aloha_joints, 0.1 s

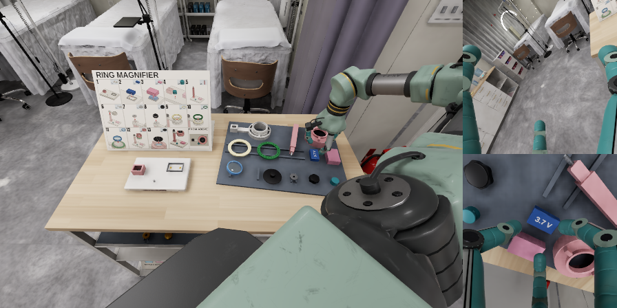R joints 49 99 -75 94 -106 76 -159, 273 -631 882, 0 1 -100, 68 -73 -1, 52, tips 0 -34 147, 30 17 147, -30 17 147. L joints -39 28 81 131 -85 71 -157, 259 474 1122, 96 -27 -10, -28 -94 -19, 142, tips 0 82 147, 71 -41 147, -71 -41 147. Torso joints 392. Base. Head -40 49. Camera 81 -52 1424, 50 -42 -75, -64 -77 0
[-0.685, 0.488, 1.421, 2.289, -1.484, 1.243, -2.745, 1.00, 0.000, 0.082, 0.147, 0.071, -0.041, 0.147, -0.071, -0.041, 0.147, 0.860, 1.723, -1.314, 1.644, -1.854, 1.322, -2.775, 0.37, 0.000, -0.034, 0.147, 0.030, 0.017, 0.147, -0.030, 0.017, 0.147, 0.392, 0.000, 0.000, 0.000, -0.697, 0.851]

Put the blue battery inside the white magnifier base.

[-0.685, 0.487, 1.421, 2.289, -1.484, 1.243, -2.745, 1.00, 0.000, 0.082, 0.147, 0.071, -0.041, 0.147, -0.071, -0.041, 0.147, 0.849, 1.712, -1.330, 1.643, -1.862, 1.288, -2.748, 0.37, 0.000, -0.034, 0.147, 0.029, 0.017, 0.147, -0.029, 0.017, 0.147, 0.392, 0.000, 0.000, 0.000, -0.697, 0.851]
